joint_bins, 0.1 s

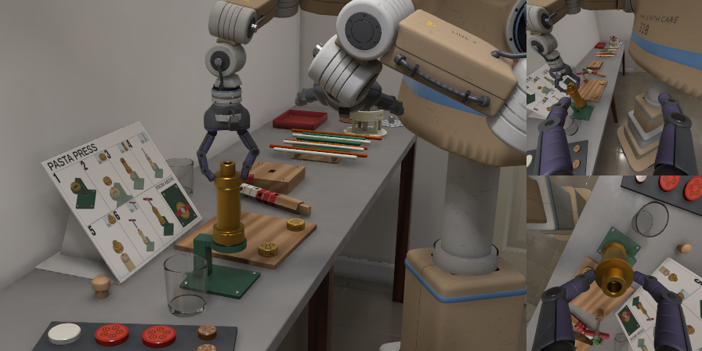R joints 98 13 -111 74 -74 12 152, 454 -178 1146, 0 0 -100, 100 -2 0, 51, tips 0 -34 146, 0 33 146. L joints 71 52 -49 97 -82 52 123, 322 173 1359, -33 -87 -38, -93 37 -6, 126, tips 0 75 146, 0 -74 147. Torso joints 759. Base. Camera 662 1151 1583, -20 -93 -31, -98 21 0

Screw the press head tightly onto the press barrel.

128 128 128 128 128 128 128 75 128 122 129 128 137 130 128 128 128 128 128 128 128 255 128 128 128 128 128 128 128 128 128 128
